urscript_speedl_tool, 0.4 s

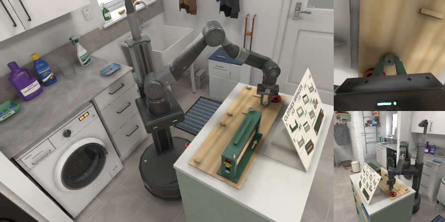R 455 909 1012, 0 100 0, -95 0 31, 29. Base. Camera 937, -10 66 75, 99 15 0

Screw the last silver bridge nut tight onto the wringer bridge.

speedl(in_tool([0.017, 0.004, -0.156, 0.00, 0.00, -0.42]), a=5)
rq_move(255)
set_base([0.000, 0.000, 0.000])
